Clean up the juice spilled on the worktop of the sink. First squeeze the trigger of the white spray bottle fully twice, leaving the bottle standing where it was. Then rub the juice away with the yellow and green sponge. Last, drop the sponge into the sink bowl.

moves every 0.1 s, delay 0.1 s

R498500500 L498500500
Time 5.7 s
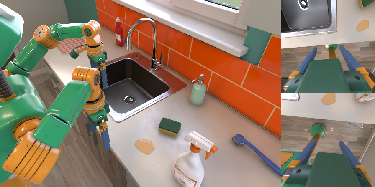C540 R473630347501600500560499420080e456578299 L461631422500600499560500420080e412583434

R498503500 L498503500
R498510500e501509501 L498510500e501510500
R499517500e500517501 L498517500e501518500
R499520500e500520501 L499521500e500521500
R498518500e500519501 L499519501e500520499
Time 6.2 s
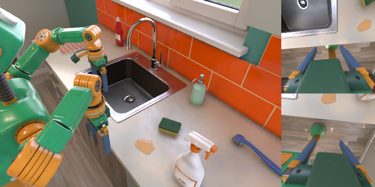C540 R473636347500600500560500420080e456583299 L461636422500600499560500420080e412587434

R498512500e500515501 L498512500e500515498
hold
hold
hold
hold
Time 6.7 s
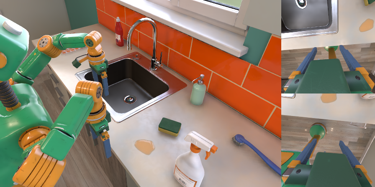C540 R473640347501600500560500420080e456589299 L461640421500600499560500420080e412593433

R512512500502501495500
R527524498504503490500
R536529497505503486500
R540531498505503482500
R539529500506501481500
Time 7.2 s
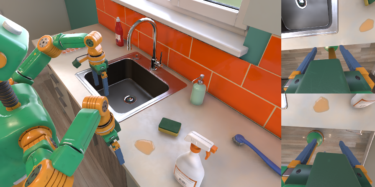C540 R486651346516599506557495418080e459595295 L461641422500600499560499420080e412593433

R536525501507500481500e505533486
R533520503508499481500e499527488
R530514504508498482500e491512489
R527509504509498482500
R525504502511498483500
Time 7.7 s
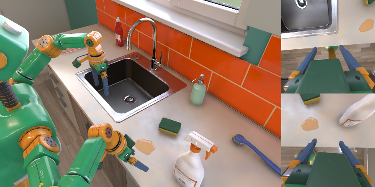C540 R505663348546586521556489418080e460609288 L461641422500600499560499420080e412593433

R525499498512498484500
R525494494513498485500
R525489489514499486500
R526484483514499487500
R527479476513498487500
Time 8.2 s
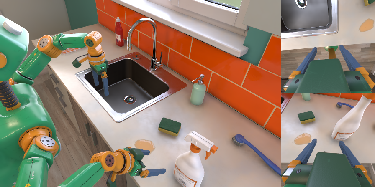C540 R520660344566561544558496419080e447606283 L461641421500600499560500420080e412593433

R528473470512498486500 L498500501
R527466468509497487500e500468516
R525461470507495489500e509469521
R522457477505492491500
R519452484504490493500
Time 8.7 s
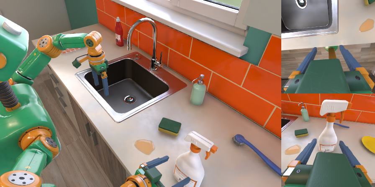C540 R533645330570541558564499423080e446594289 L461641422500600499560500420080e412593434

R514457491504490495500
R509466498503492497500
R504479500502496498500
hold
hold
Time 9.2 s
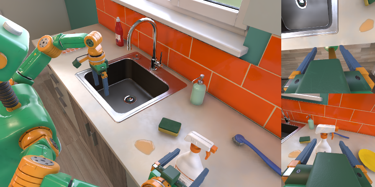C540 R539629326563535569574499433080e454591296 L461641422500600500560500420080e412593434

hold
hold
hold
R498499501
R497499501
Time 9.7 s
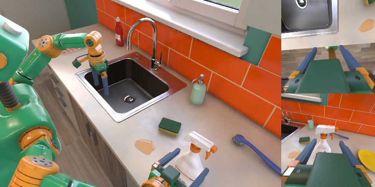C540 R539629326564535569574499433080e453591295 L461641422500600499560500420080e412593434

hold
hold
R507507512497499502500
R515514523494498505500
R517515525495499504500
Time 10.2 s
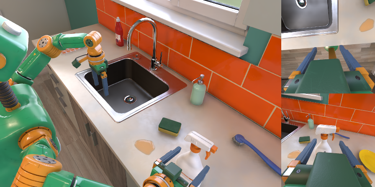C540 R542631330562538569575498433080e455591297 L460640421500600500560500420080e412593434

R516513521
R513510517
R510508514
R505505508
hold
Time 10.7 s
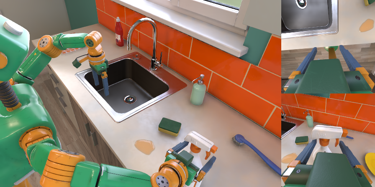C540 R550637340561542568575498434080e465593302 L461641422500600500560500420080e412593434

hold
R498499500500500500494
hold
hold
hold
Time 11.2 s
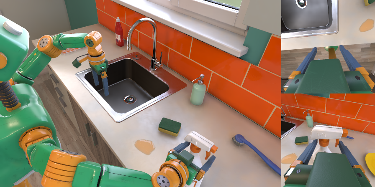C540 R550637340561542568575498434074e465594302 L461641422500600499560500420080e412593434

R498500501500500500472
R496500502
R495499502
hold
hold
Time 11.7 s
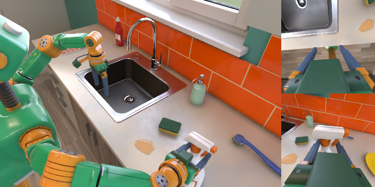C540 R550637340561542567575498434053e465594302 L461641422500600500560500420080e412593434

R497499502
R497499502500500500490
hold
R499499499500500500513
R501499498
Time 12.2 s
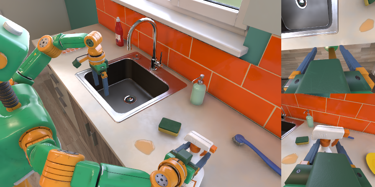C540 R549637341561542567575498434053e464593302 L461641422500600499560500420080e412593434

R500500498500500500511
R499500499
hold
hold
R497499501500500500474
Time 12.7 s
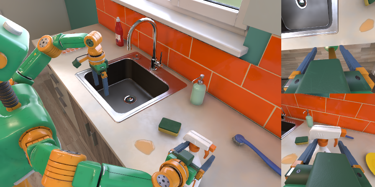C540 R550637340561542567575498434072e465594302 L461641422500600499560500420080e412593434

R496499502
R495499503499500499470
hold
R497500501500500500500
R498500500
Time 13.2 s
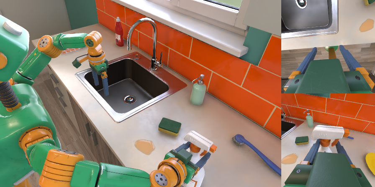C540 R549637341561542567575498434053e464593302 L461641422500600500560500420080e412593434

hold
hold
hold
R499499499500500500520
R501499498500499500528
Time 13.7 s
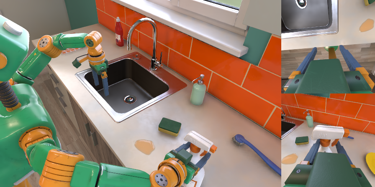C540 R549637341561542567575498433053e464593302 L461641422500600499560500420080e412593434

hold
R499500499
hold
R498499500
Re502497505
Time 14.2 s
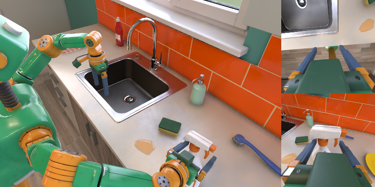C540 R550637340560542568575498434080e465594302 L461641422500600499560500420080e412593434

hold
R495498498e500496505 L495501503
R487492488e491492499 L485501512
R476486477e481490492 L475500522
R467486470499501500500 L466499529
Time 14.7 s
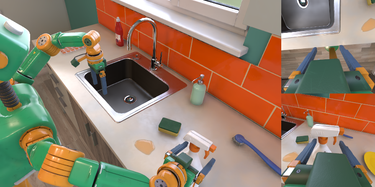C540 R547635336560542568575498434080e464591303 L457641425500600499560499420080e409593436

R464493476499503501500 L462499533
R470507503500508504500e475484502 L462500534
R477521527500512507500e479485507 L463501535
R481527538500514509500e484494499 L464501536
R484527537501515509500 L467500532
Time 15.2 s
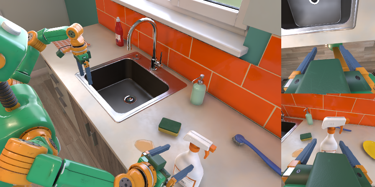C540 R532637336568545558564503423080e449583301 L437641444502600499560498420080e390596450

R484524530500512509500 L476500520
R484521527499507509500e516560462 L485499510
R490517525499507506500e528545486 L489499507
R496515526500509505500e536535502 L493500506
R498513528500510505500e542538511 L497501504500500501500
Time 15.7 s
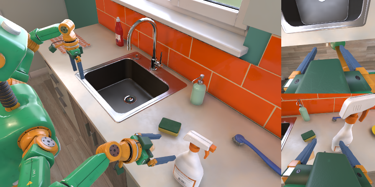C540 R526648353572554543546509412080e452605286 L428641452501600499560499420080e379599453

R498513526500510505500e545554520
R500514523500511506500e545567534
R501515524500511507500
R502513529500511506500
R504515534500514507500
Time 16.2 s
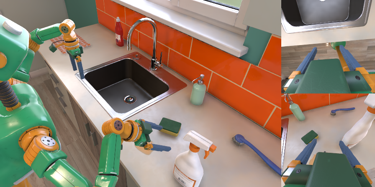C540 R527655368573562528525514404080e476634301 L428641453500600500560500420080e379599453

R505516538500515508500e519511564
R505516540500515508500e511503562
R505515539500516507500e504499561
R505516538500516507500e499490556
R505515536501515507500e495481551
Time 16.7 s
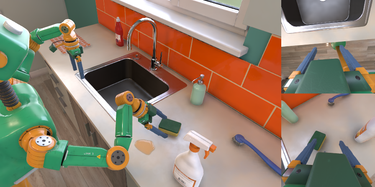C540 R532664392567574503489514402080e484639343 L427641453500600500560500420080e379599453

R504511529501512506500e491481541
R503508521502508504500e491484530
R502504510502504502500e495489516
Re499496504
R501500498
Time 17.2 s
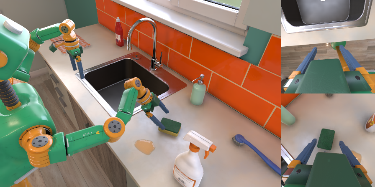C540 R533668402562578494475513404080e480632357 L427641454500600499560499420080e379599453

hold
hold
hold
R500500498
R500501497
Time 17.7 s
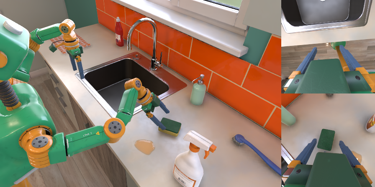C540 R533668402562578495475514404080e481632357 L427641454500600499560499420080e379599453

L499500498
hold
hold
R507504501499500495500
R514510504498501492500e495499510
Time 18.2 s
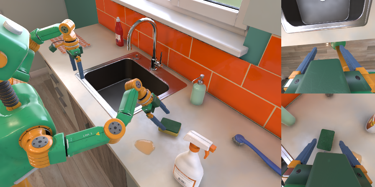C540 R534668401563578495475514404080e481632356 L427641453500600499560499420080e379599453

R514518503498501493500e495499510
R512523501499501495497e494503508
R508522498e496504506
R505518498501500499497e497503505
R502510498 L499499498
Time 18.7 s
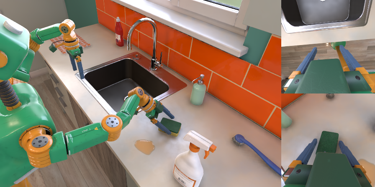C540 R541679403570571492475513404074e478633360 L427641453500600499560499420080e379599453

R499502498500500500497
hold
R499499498501499500497
hold
R499500498500500500497
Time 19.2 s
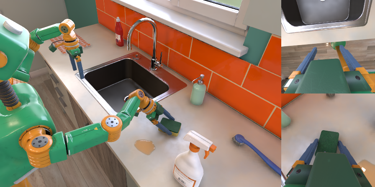C540 R541681403570571493476514404068e478634360 L427641453500600499560499420080e379599453

hold
R499500498500500500497
R499498498
R497487497500500500497
R494477495
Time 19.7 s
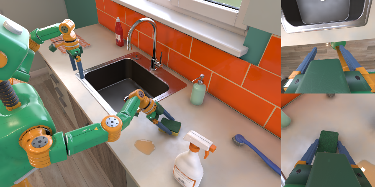C540 R541680403570571493476514404060e478634360 L427641453500600499560499420080e379599453

R482482487500500500497
R470491478
R464497473499501500497
R463500472499501500500e508493475
R466507475499501500497e506488480
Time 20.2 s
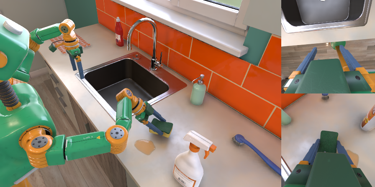C540 R527673394571571494477515404056e484632348 L427641453500600499560499420080e379599453

R472513479e503491488
R483517487498502501497e501496496
R494519494
R499513498499501502497
hold
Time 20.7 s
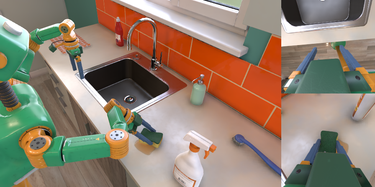C540 R518681387571570493476514404050e486629342 L427641453500600499560499420080e379599453

hold
R496500485
R493500472500500500497
R492500467500500500496
R491501466
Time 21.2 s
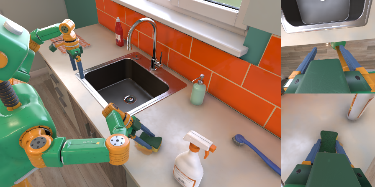C540 R516681380570571493476514404047e486629336 L427641454500600499560499420080e379599453

R492501467
R490501470499501500500
R479501485
R470501502e502497521
R481500518e503490533
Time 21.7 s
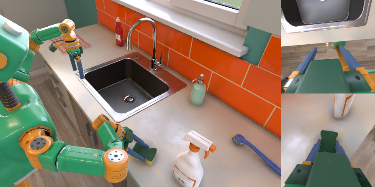C540 R506682368570571494476515404047e486628327 L427641453500600499560500420080e379599453

R498500528e501487535
R506500531e499490529
R507500530e497495527
R507500530e496499525
R506500528e495500523
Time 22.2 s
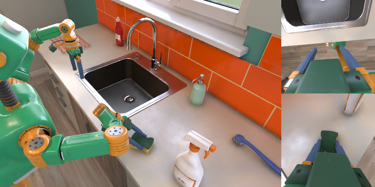C540 R508682383570571491475513404047e486624341 L427641453500600499560500420080e379599454

R503500517
R501500505
hold
hold
R499501486
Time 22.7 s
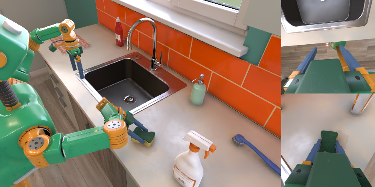C540 R509681389570571492476514404047e485624347 L427641453500600499560499420080e379599453

R498502473
R498502467
R499502471
R504501494
R510501518
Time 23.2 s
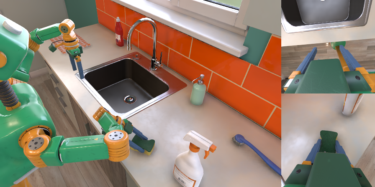C540 R509682377570571494477515404047e486624336 L427641453500600499560499420080e379599453

R513502531
R513501534
R512501534
R511501531
R507500519502499500500
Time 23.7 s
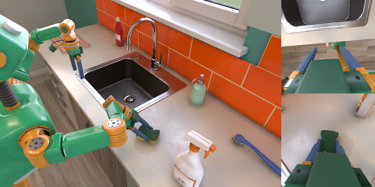C540 R516682394570571491475513404047e484625349 L427641453500600499560500420080e379599453

hold
R500501500501499500500
R500501499
hold
R499499501
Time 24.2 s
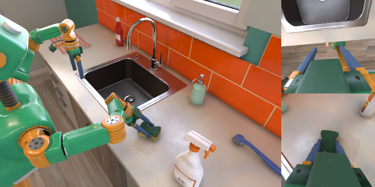C540 R517682397570571492476514404047e483625353 L427641453500600499560499420080e379599453

R495490509
R489480518500499500500
R484479526499493500500
R481484532499488500500
R481490533499485499500
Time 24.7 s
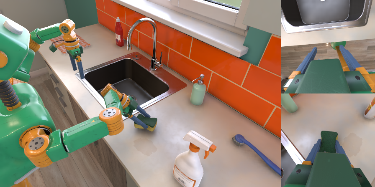C540 R510674409570571498485512402047e479621361 L427641453500600499560499420080e379599453

R482496532499483499497
R483499531498482499496
R483499532498481499500
R482498532499482499500
R482498531499482499500
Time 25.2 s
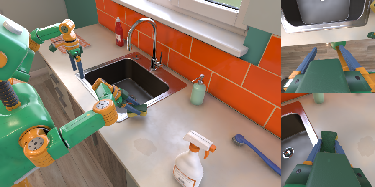C540 R501672425569570516514508401044e474620367 L427641453500600499560499420080e379599453

R482498531499482499500
R482498531499482499500
R482498531499481500500
R481498531498481500500
R481498531499482499500
